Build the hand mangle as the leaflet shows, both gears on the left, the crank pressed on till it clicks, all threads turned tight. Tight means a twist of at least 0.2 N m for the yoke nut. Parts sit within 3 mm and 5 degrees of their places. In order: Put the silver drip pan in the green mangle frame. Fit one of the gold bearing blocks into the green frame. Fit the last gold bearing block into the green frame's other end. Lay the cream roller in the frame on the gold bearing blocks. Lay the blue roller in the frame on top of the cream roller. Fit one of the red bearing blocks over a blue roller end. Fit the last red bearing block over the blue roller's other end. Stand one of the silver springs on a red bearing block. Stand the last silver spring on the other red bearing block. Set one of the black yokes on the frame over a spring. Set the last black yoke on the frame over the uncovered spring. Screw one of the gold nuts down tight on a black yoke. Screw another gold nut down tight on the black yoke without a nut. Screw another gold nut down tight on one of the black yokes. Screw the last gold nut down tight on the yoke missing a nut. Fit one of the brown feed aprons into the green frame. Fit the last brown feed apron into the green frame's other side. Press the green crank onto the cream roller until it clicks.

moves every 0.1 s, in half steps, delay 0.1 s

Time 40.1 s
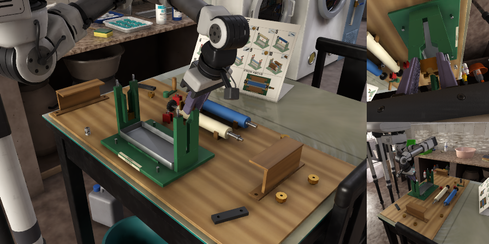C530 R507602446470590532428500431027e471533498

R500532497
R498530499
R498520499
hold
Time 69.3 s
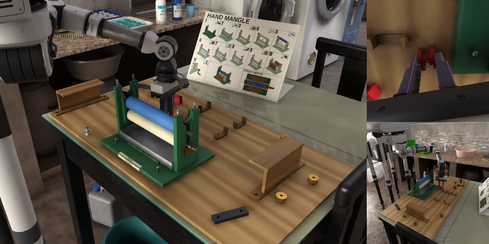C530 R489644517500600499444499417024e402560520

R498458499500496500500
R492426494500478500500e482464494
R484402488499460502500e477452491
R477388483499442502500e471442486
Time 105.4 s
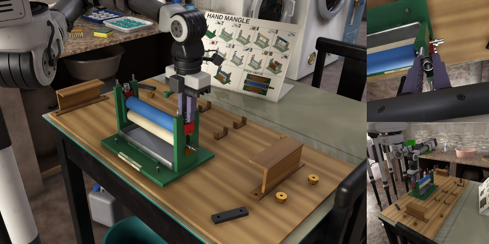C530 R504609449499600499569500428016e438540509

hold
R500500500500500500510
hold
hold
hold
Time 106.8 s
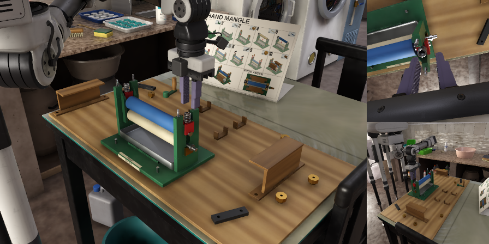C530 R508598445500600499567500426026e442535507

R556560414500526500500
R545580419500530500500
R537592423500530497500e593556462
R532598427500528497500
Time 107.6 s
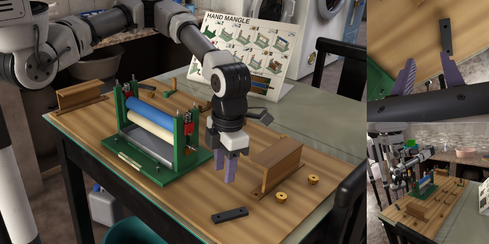C530 R526629412500600500536500407040e482551489

R514536468
R508516486
hold
hold
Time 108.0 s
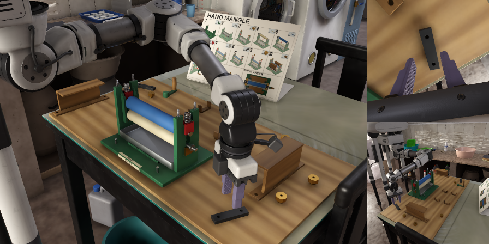C530 R529638405499600500534500406040e489556482

R500500500
R500502497
R498512496
R498524496
R498536496
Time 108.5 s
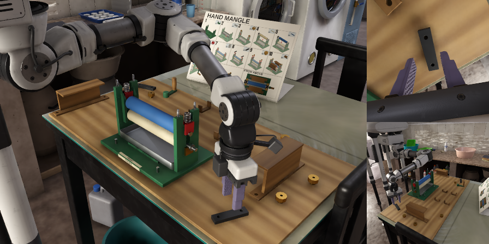C530 R529639404500600500534500406040e489557482

R498544496
R498538496
R498526499
R500512500
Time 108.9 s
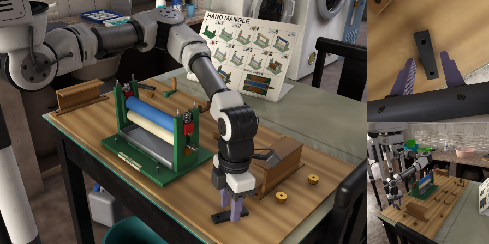C530 R529647403500600500534500406040e490561481

hold
hold
R500500500500500500460
hold
hold
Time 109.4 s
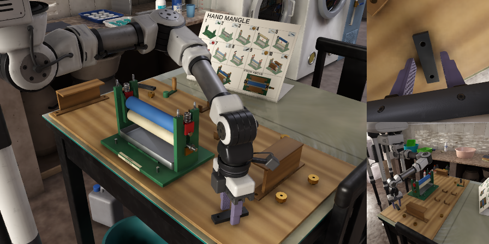C530 R529649403500600500534500406040e491562481

hold
hold
hold
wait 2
R500482500
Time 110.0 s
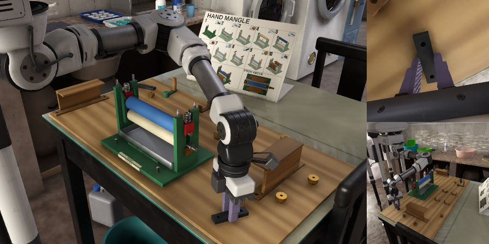C530 R529649403500600500534500406021e490562481

R499462502
R492434514500494500500
R484412528500488500500
R475406544500484500500
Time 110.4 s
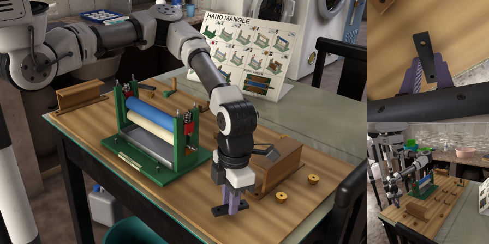C530 R528641404500600500536500407021e489558483

R467410555500484500500
R464414566500482500500
R463416570500480503500
R463418570500478503500
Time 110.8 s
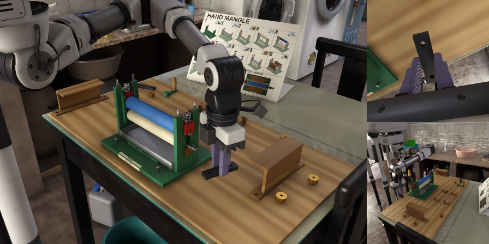C530 R522622416501600499547499412021e476546493

R465420571499478502500e412462542
R461422576500478500500e404466539
R459426579502480501500e402472535
R459434579500482503500
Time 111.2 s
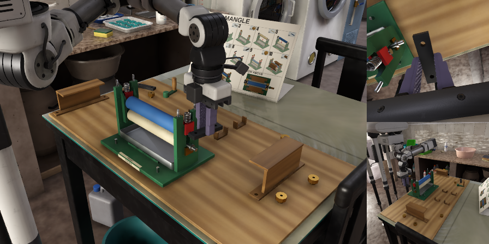C530 R514605431501600499560499420021e457537502

R459448576499484502500
R468474561500490500500
R479498539
R490516517502498501500
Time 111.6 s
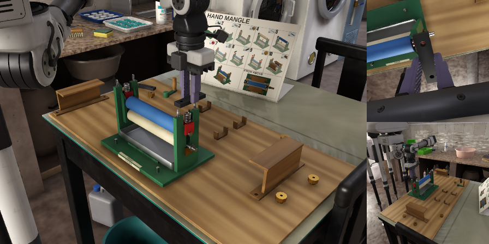C530 R505594446501600499569499427021e438534507

R498522506
R500514500
hold
hold
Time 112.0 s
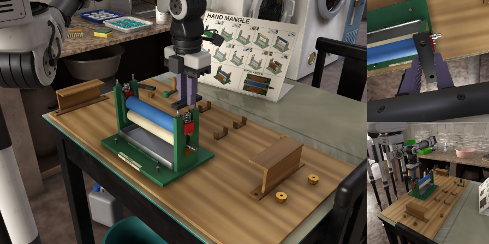C530 R504597449500600500569500428021e436535508

hold
R500502500499500502500
R500508500498500503500
R501510498
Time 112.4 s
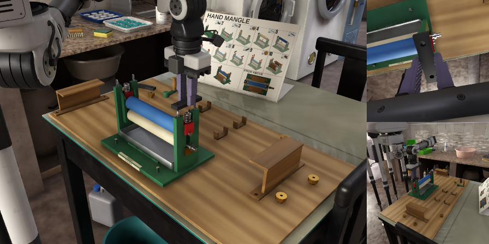C530 R504598449499600499569500428021e436535508

R501510498
R500510500
R500512500
R500512500
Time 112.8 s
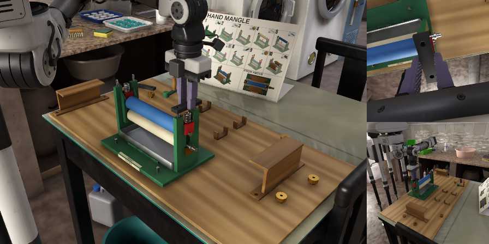C530 R504600449498600499569500428021e437537508

R500512500
R500510500
R500510500
R500510500
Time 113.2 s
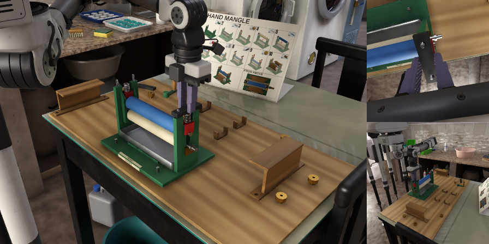C530 R504603449499600499569500428021e437538509

R500512500
R500508500
R500508500497500500500
R500500500499500502500
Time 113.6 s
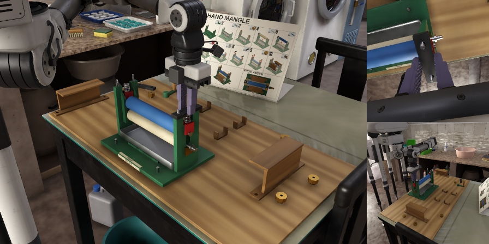C530 R504604449499600499569500428021e437538509

hold
hold
hold
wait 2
R500500500499500502510
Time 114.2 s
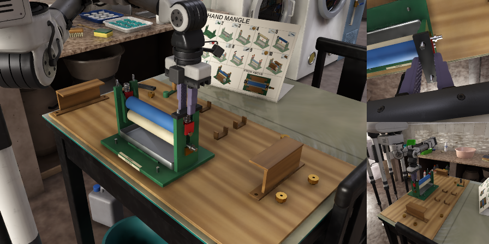C530 R504604449499600499569500428021e437538509

hold
hold
hold
hold
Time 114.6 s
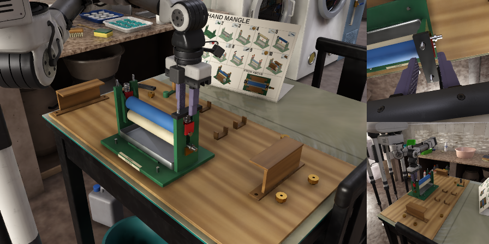C530 R504604449498600498569500428031e437538509

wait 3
R500482500
R500464500
R497452508
R493456522500500500509
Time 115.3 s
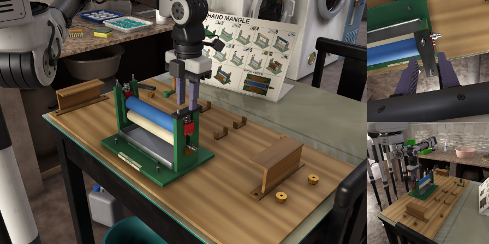C530 R504599449498600498569500428031e437537508

R485478561
R474504595500498500500
R467520615500490500500
R465528618500482500500e407534508
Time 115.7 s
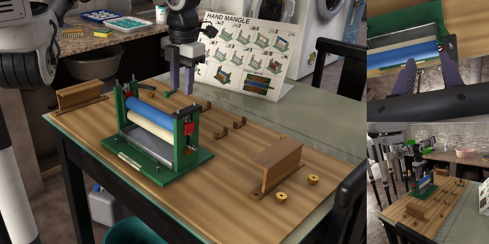C530 R500596463498600498570499429040e425536510

R465532618500468500500e414530502
R466534617503456500500e424522496
R466536617503446500500
R467540615502440501500
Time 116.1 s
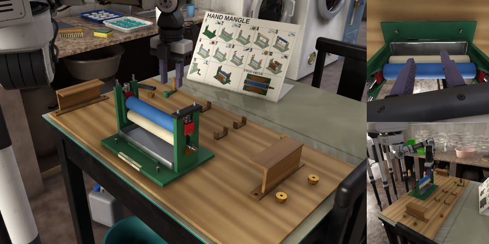C530 R493602488499600498586500449040e407543510

R467542615502438501500
R467542615503434500500
R466542614503432500500
R466542614503430500500
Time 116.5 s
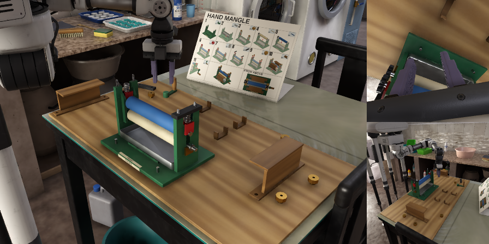C530 R485611513500600498600500494040e396546509

R466544614503430500500
R467544615503432500500e492528501
R467544615503432500500
R467544615503434500500
